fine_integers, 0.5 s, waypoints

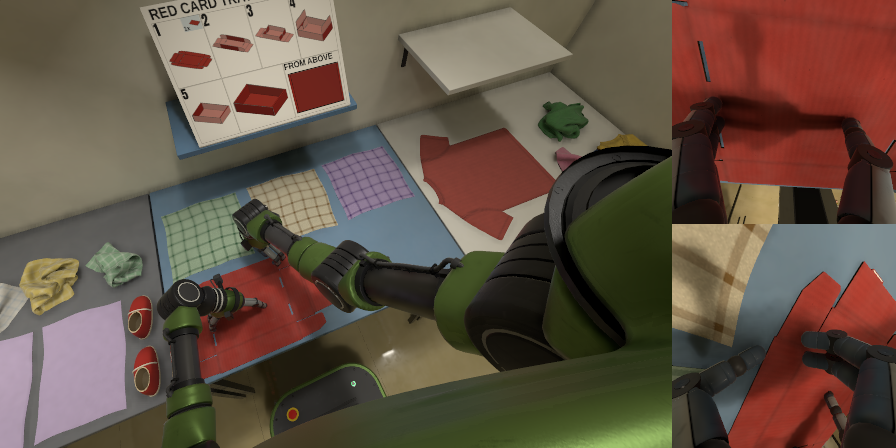R 553 -15 11, -31 -19 -93, -79 -49 37, 35, tips 0 -27 130, 12 25 130, -12 25 130. L 424 132 16, 0 0 -100, -3 -100 -1, 126, tips 0 75 145, 12 -74 146, -12 -74 146. Base. Camera 91 -27 939, 46 -21 -86, -41 -91 0
55270,-1503,1078,24485,-13605,-2587,3512,0,-2717,12958,1152,2475,13004,-1151,2536,13006,42384,13191,1579,-31362,525,-44,12610,0,7521,14508,1152,-7426,14646,-1151,-7435,14639,0,0,0

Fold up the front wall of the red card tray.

54485,-1485,832,24440,-13564,-2642,3633,0,-2901,13097,1151,2493,13003,-1151,2530,13005,42258,13161,607,-31478,544,31,11745,0,7146,14661,1152,-6740,14881,-1151,-6523,14955,-10,18,1
